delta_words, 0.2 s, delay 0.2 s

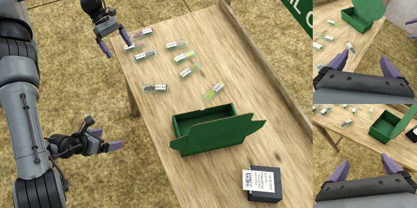R -192 1091 460, 57 71 41, 77 -29 -57, 94. L -174 1073 849, 50 57 -65, -73 -13 -67, 94. Base. Camera 1289, -2 88 48, 100 2 0

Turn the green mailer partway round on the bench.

B500492487
